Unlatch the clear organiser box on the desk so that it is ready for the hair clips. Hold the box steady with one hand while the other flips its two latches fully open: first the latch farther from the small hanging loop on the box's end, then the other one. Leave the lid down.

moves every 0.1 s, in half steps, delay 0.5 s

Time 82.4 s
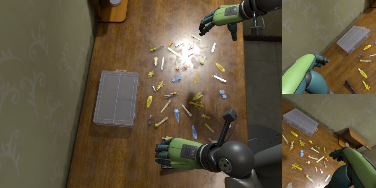C569 R552696382500600500404500527096t515488623i521606624m504606625r487607622l472604602e643687411 L512687275500600499596500474096t515512623i521394624m504394625r487393622l472396602e559672194

hold
Lm500502500
Li498500500m500519499r500511501l500502501
Li496500500m500544485r500542494l502524507
Li495500500m501554462r502563467l506554496
Lm502540457r503550448l507560468
Li498500500m502517470l505537455
Lm501504488l501510465
Lm500501494l500500486
Lm500500495r500499495l500499494
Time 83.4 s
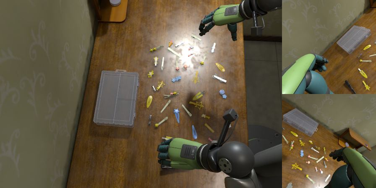C569 R552696382500600500404500527096t515488623i521606624m504606625r487607622l472604602e643687411 L512687275500600499596500474085t515512623i518395624m504429617r487424620l473412608e559672194

Rt507504501i500503499m500501500
Rt537527501i501509496m500509499r500504499 Lr500500498
Rt558557487i503525486m500522495r499513495l497504497 Lr500500499
Rt549581466i505530479m500538483r497528485l494509493
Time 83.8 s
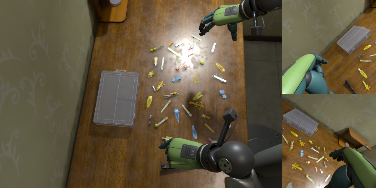C569 R552696382500600500404500527096t515488623i521606624m504606625r487607622l472604602e643687411 L512687275500600499596500474072t515512623i516395624m506456579r490461571l479462566e559672194

Rt509586453i504527478m500535479r496530480l490516486
Rt485560464r496521484l491516485
Ri501505495l495508492
Rt488510494i501502497m501500500r499502498l498502497
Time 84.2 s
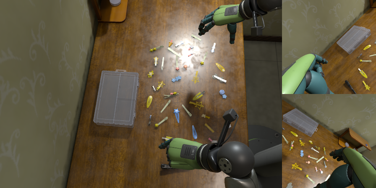C569 R552696382500600500404500527094t540503625i522611622m504612625r487609621l472605602e643687411 L512687275500600499596500474072t515512623i515394624m506456574r490460567l479461560e559672194

Rt495497506i502494505m501470520r501488510l499498501
Rt491489514i502484512m501415515r503444521l502474513
Rt484482517i503482513m501395472r506404495l511434504
Rt478484511i502481510m501426443r507413453l516424471
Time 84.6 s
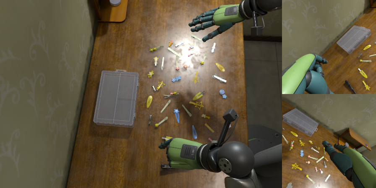C569 R552696382500600500404500527033t566597578i526639603m504651604r483642601l462619590e643687411 L512687275500600499596500474072t515512623i515394624m506456574r490460566l479461560e559672194

Rt484489505i501489504r501456440l511452450
Rt492494501i500494501r500491465l507486464
Rt496498500i500497500m500500493r501501488l503500487
Rt499497501i500501499m500501495r501501496l501501495
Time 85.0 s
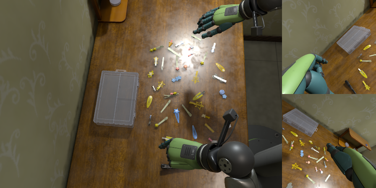C569 R552696382500600500404500527000t553594586i528625614m505588625r485604620l463601602e643687411 L512687275500600499596500474072t515512623i515394624m506456574r490460566l479461560e559672194

R494502498 L498504506499504502500t500494501i500505501
R484504496t500498500 L496508514495510507500t500489501i500511501
R474506494499498502500 L495514522493518512500t500488501i500512501
R469508491498496504500 L493518527491524516500t500490499i500512495
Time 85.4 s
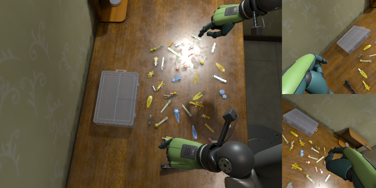C569 R552696382500600500404500527000t534581594i529608622m506539569r489537562l478536559e643687411 L512687275500600499596500474072t515512623i515394624m506456574r490460566l479461560e559672194

R464510487 L493524532489528517500t500490494i500513487
R458512487500498504500 L491528537488528519500t500488485i500513483
R452514484500496504500 L489532543488530519500t501489484i501510488
R448516485500496504500 L488536545488530519500t501491489i501503495
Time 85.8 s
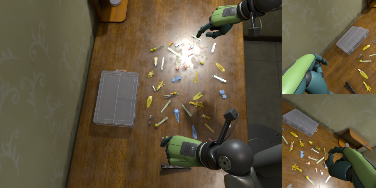C569 R549697381499600500404500527000t533578594i529610621m506540564r490538559l478537555e642687410 L512688277496600497595502468059t515504624i515403625m506456574r490460566l479461560e559673194

R442518482 L484540548490528520500t500495495i500503499
R439522481498498504500 L485546550490530520500t500497498i500502500
R436524482498496504500 L485548552490530520500i500501500
R436524482500496504500 L484550550490530520500t500495499i500504499m500500499r500500499l500500499
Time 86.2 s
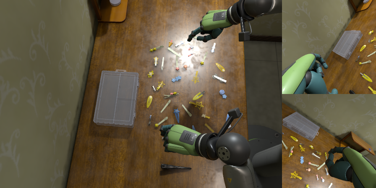C569 R541699379497600499403497525000t533578594i529610621m506540564r490538559l478537555e637688407 L509694285482598490585510449034t516488614i516422610m506456574r490460566l479461560e559675197

R437524480500498504500 L484550548488530519500t500499500i500501500m500500501r499500500l501500500
R437526480500498506500 L485552546488530519500t500498500i500503499m500500499r500500499l500500499
R438528483500496506500 L483554545489530521500t500501500i500499500m500500501r500500501l500500501
R438530483 L482556542490530520500
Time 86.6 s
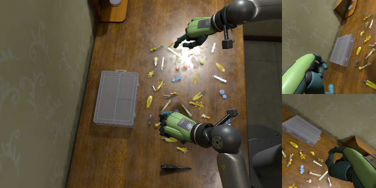C569 R530703375495600498403496523000t533578594i529610621m506540564r490538559l478537555e629689401 L506701294468594488572515432026t516482607i516425608m506456574r490460566l479461560e558679202

R440532483500498504500 L484556539490528520500t500501500
R442534482500498504500 L483558536490530520500
R446538484500496504500 L482562532488530519500e495504517
R446540484498496504500 L481562529488530519500r500500499
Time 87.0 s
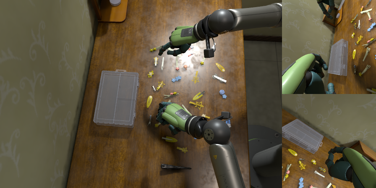C569 R514710371492600498402493520000t533578594i529610621m506540564r490538559l478537555e620688394 L501714306450586488550517415022t516479606i517428607m506456574r490460566l479461559e558684208

R450546485498498506500 L481562525490530520500
R458546487500498506500 L481558520490528518500
R467546491500496504500 L480554516489528517500
R473544493500496504500 L478548510488530519500
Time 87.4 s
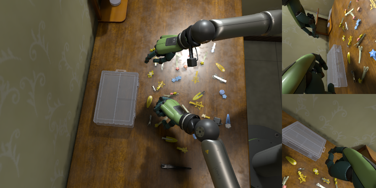C569 R501717367490599497402491518000t533578594i529610621m506540564r490538559l478537555e611687386 L496726315437577494527514405023t516480606i517427607m506456575r490460567l478461560e558687213

R481542494 L478542506491526516500
R488538497498498504500 L479534504493520512500
R494534500498498504500 L479526504495512507500
R496530498 L479518504
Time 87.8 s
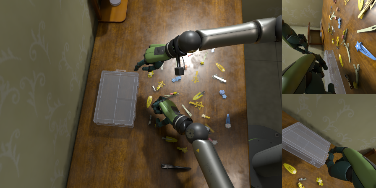C569 R491725364487599496402488516000t533578594i529610621m506540564r490538559l478537555e605685377 L492738320427568501506509401023t516480606i517427607m506456575r490460566l478461560e557688217

R498518499 L486510503
R500508500 L493504501
hold
hold
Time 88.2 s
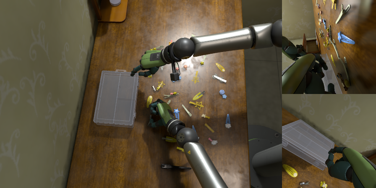C569 R486735363485599495402486514000t533578594i529610621m506540564r490538559l478537555e602684372 L487747322420559512486500401023t516480606i517427607m506456575r490460566l478461560e555687221

R500502500
R500514500
R500528500e496496498
R500534500499498502500e493490501
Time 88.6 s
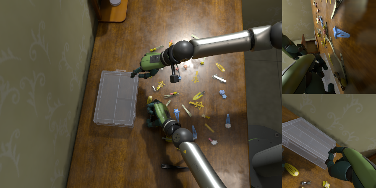C569 R486739363484599495402485513000t533578594i529610621m506540564r490538559l478537555e601684370 L484749323420559512485500401023t516480606i517427607m506456575r490460566l478461560e553687224

R501532503e492490499
R501528503e492492492
R504532502e492494488
R504530502i500498501
Ri499495503
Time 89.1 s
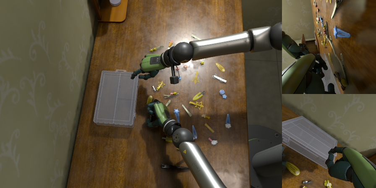C569 R486741363484599495402485513000t533578594i529610621m506540564r490538559l478537555e601684369 L484749323420559512485500401023t516480606i517427607m506456575r490460566l478461560e553687224

R506524500502502490500i499494504
Ri498491505
Ri498491504
Ri498487505
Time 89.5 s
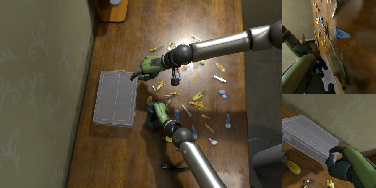C569 R485745363481598494403482513000t533578594i529613619m506540564r490538559l478537555e600682370 L484749323420559512485500401023t516480606i517427607m506456575r490460566l478461560e553687224

R512522503i498487505
R517522505
R525522508i498486505
R530520511
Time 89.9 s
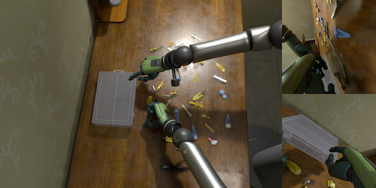C569 R485746363479598495403480513000t533578594i530618618m506540564r490538559l478537555e600683369 L484749323420559512485500401023t516480606i517427607m506456575r490460566l478461560e553687224

R534518512i497483507
R535520510i496482507
R528520510i496481508
R523520507i496479508
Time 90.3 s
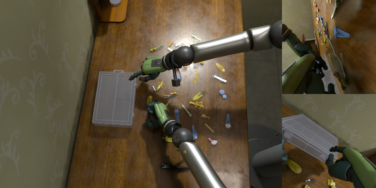C569 R486746363479598495403480513000t533578594i530620617m506540564r490538559l478537555e601684370 L484749322420559512485500401023t516480606i517427607m506456575r490460566l478461560e553687224

Ri496478508
R510520506i496476509
hold
Ri495475509
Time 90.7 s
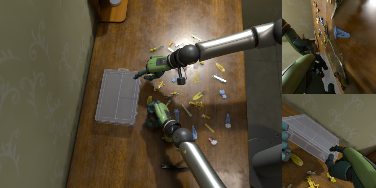C569 R491746364480598495403480513000t533578594i531620617m506540564r490538559l478537555e606687376 L484749323420559512485500401023t516480606i517427607m506456575r490460566l478461560e553687224

R508518506i495472508
R504496506i495471508 L496502498500502500500
R497476503i495470508 L493502497
R490466483500496489500i496476505 L488500497500504500500
R487462453500490489500i497483502 L486498496
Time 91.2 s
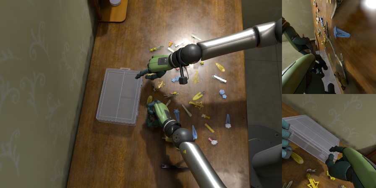C569 R492746365479598495403480513000t533578594i531618618m506540564r490538559l478537555e608688378 L484749323420559512485500401023t516480606i517427607m506456575r490460566l478461560e553687224

R480464422500488489500i501503500 L484500496500504500500
R477476406501488492500i503515498e455464451 L484500496500504500500
R476492408500488494500i503517497e454456450 L486500496500504500500
R482504430500490494500i502513497e460458455 L491500496500504500500
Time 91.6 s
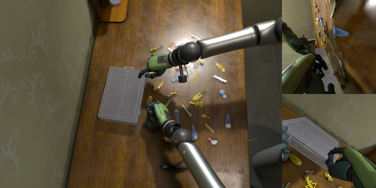C569 R492743365481598495403482513000t533578594i527599625m506540564r490538559l478537555e607687378 L483749322420559513484500401023t516480606i517427607m506456575r490460566l478461560e553686224

R490504461500494496500i501509497e477476471
Ri501507497
hold
hold
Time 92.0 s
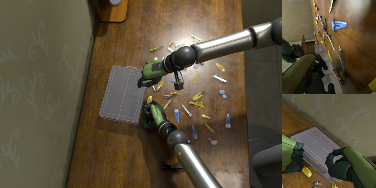C569 R488736350488599494401488505000t533578594i526593626m506540564r490538559l478537555e600681371 L480749322421559515481500402023t516480606i517427607m506456575r490460566l478461560e551683225

Ri500501500
Rt500494508i499500501m500499504
Rt497474524i496498502m500500522r500496511l500498503
Rt490436532i494496503m499526552r499507542l501498526
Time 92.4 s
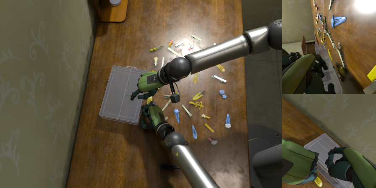C569 R485737340492599493400492500000t533578594i528607623m506540564r490538559l478537555e594675365 L479749321421559517479500402023t516480606i517427607m506456575r490460566l478461560e550682225

Rt487427521i494495502m498559554r497546561l498521550
Rt486445506i496497501m499557534r499565548l493560544
Rt491466495m500536508r499559518l492563521
Rt495483496m500518500r498530500l498542498
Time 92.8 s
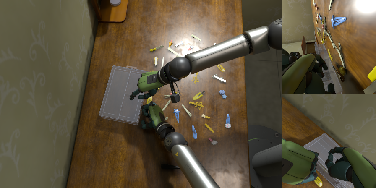C569 R485737340491599493400491500000t533574599i528610622m506539567r490538560l478537555e594676365 L479749321421559517479500402023t516480606i517427607m506456575r490460566l478461560e550682225

Rr499513498l500517494
Rr499505499l500508496
hold
hold
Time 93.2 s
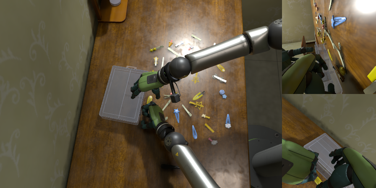C569 R485737340491599493400491500084t518500626i521605624m504593626r489587624l474575610e594676365 L479749321421559517479500402023t516480606i517427607m506456575r490460566l478461560e550682225

R505490504e503494519 L510502502
R510482508e505490535 L517502505
R515494511e508498532 L513502510
R516510509 L501502513
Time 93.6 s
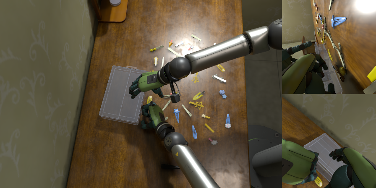C569 R485737340491599493400491500096t515488623i521606624m504606626r487607622l472603603e594676365 L479749321421559517479500402023t516480606i517427607m506456575r490460566l478461560e550682225

R508512506 L498504510
hold
hold
R500500500
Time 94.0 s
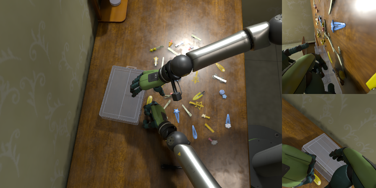C569 R487734341491599493400491500096t515488623i521606624m504606626r487607622l471605602e595675369 L481749322421559517479500402023t516480606i517427607m506456575r490460566l478461560e550683225

R502504501
R500518500
R500532500
R500540500
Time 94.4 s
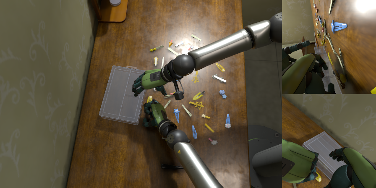C569 R488736342491599493400491500096t515488623i521606624m504606626r487607622l471605602e596676371 L481750324421559517479500402023t516480606i517427607m506456575r490460566l478461560e551684226

R500538500
R504540502m500501500
R505540504m501503501
R509542504m501503502 L497502501
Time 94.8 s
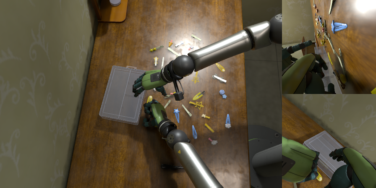C569 R488739342492599493400492500096t515488623i521606624m504606626r487607622l471605602e596676371 L481750324421559517479500402023t516480606i517427607m506456575r490460566l478461560e551684226

R509542504m501504503
R509542504m501501504
Rm501499505
hold
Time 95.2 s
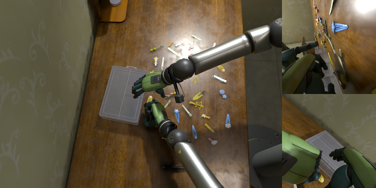C569 R487742342487599493401487500096t515487623i521606624m503603623r487607622l471605602e597678368 L482750324421559517479500402023t516480606i517427607m506456575r490460566l478461560e551684226

Rm500493505
Rm500489505
R513538505i501499500m500485505 L493502501
R513542505m500482505r500498500 L488502502
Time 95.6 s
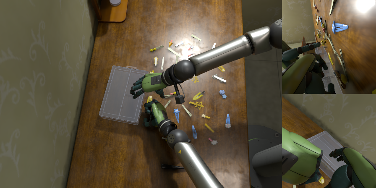C569 R487743342484599494401484500096t515487623i521606624m504610622r487607622l471605602e597679368 L482749324421559517479500402023t516480606i517427607m506456575r490460566l478461560e551684226

R513544505i501498501m500480505 L487502501
R513546505i501495502m499478505 L487502501
R516548504i501494502m499477505 L484502502
R516550504i501495501m500476505r501499501 L486502503
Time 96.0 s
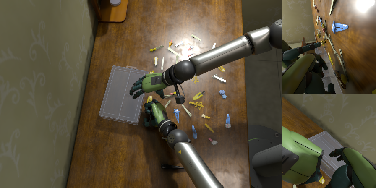C569 R487743342484598494401484500096t515487623i521606624m504618624r487608621l471605602e597679368 L481750324421559517479500402023t516480606i517427607m506456575r490460566l478461560e550684226

Ri501494501m500474504 L486502503
R517552505i501494502m500473504 L484502502
R519552506i501493502m500471504 L486504503
Ri501492502m500471504 L488504502
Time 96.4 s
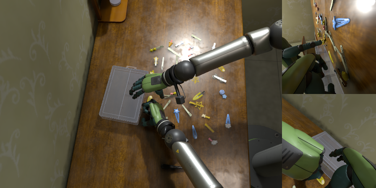C569 R486743342482598493402482499096t515487623i521605624m504616624r487607621l471605602e597680367 L479749324421559517479500402023t516480606i517427607m506456575r490460566l478461560e550682228

Ri501491502m500469504 L488504502
Ri501490503m500468504 L497504501
Ri501489503m501467503 Lt499500501
Rm501466503
